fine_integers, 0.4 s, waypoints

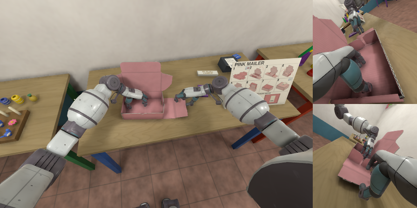R 596 -261 820, 10 39 -92, 21 89 40, 37, tips 23 18 141, 23 96 142, 8 55 93. L 636 29 802, 0 0 -100, -11 99 0, 75, tips 21 -11 153, 29 -109 154, 6 -103 154. Base. Head -9 54. Camera 105 -14 1533, 58 -9 -81, -16 -99 0
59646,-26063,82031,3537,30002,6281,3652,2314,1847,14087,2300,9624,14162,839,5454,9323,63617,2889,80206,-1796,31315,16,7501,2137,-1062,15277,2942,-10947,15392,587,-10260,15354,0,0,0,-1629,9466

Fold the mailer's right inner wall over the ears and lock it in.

59813,-24981,85164,3516,29417,8235,2988,2462,2444,13851,2305,9665,14171,837,5452,9311,63514,3216,78180,-1853,31361,131,6005,2129,-1727,15328,2929,-10361,15418,625,-10128,15472,-10,36,1,-1627,9465
